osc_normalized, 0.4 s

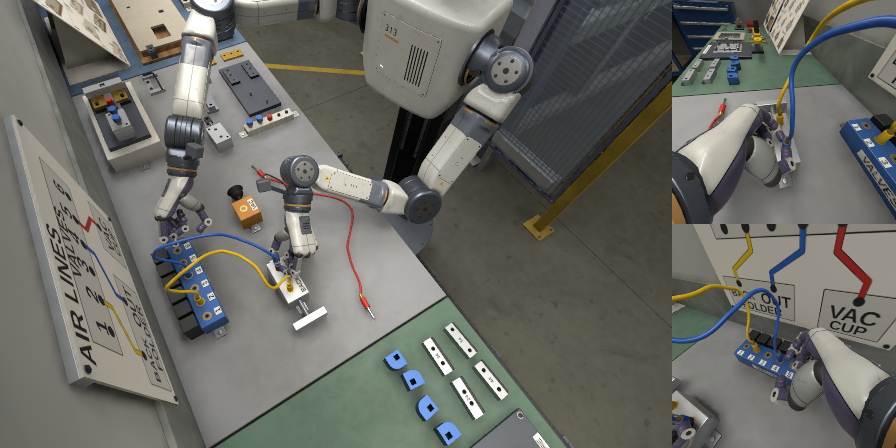R 743 -85 113, 9 64 -76, 99 -14 0, 14, tips 18 26 107, 17 68 107, 6 43 74, -10 40 66, -21 39 59. L 655 76 55, 62 -12 -77, -22 -98 -2, 2, tips 19 -34 107, 18 -57 109, 7 -45 63, -10 -43 56, -22 -41 51. Base. Camera 854 380 842, -41 -31 -86, -65 76 4

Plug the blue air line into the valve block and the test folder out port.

[0.000, 0.000, 0.000, 0.000, 0.000, 0.000, 0.71, 0.000, 0.000, 0.000, 0.000, 0.000, 0.000, 0.000, 0.000, 0.000, 0.000, 0.000, 0.000, 0.000, 0.000, 0.000, 0.000, 0.000, 0.000, 0.000, 0.000, 0.000, 0.64, -0.010, 0.066, 0.002, -0.008, -0.073, -0.002, 0.000, 0.010, 0.043, 0.001, 0.006, 0.023, -0.001, 0.011, 0.024, 0.000, 0.000, 0.000]
